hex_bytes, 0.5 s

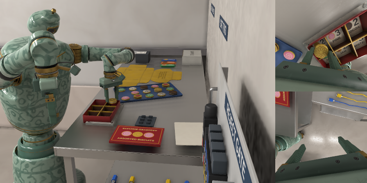R -277 383 861, 0 100 1, 26 1 -96, 110. L -153 587 1469, 0 100 0, -82 0 -57, 46. Base. Camera 651, -1 35 94, 100 3 0

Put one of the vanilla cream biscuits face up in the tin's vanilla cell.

80080080080080080000080380390380080080099F800800800
